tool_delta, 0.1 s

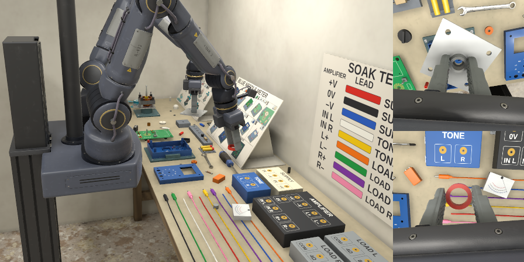R 133 453 1166, 25 96 11, 41 0 -91, 35. L 6 448 1524, 0 100 0, 1 0 -100, 23. Base. Camera 646, 1 34 94, 100 -3 0

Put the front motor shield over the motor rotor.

R500501500500500500466 L500501500500500500477 B493566503
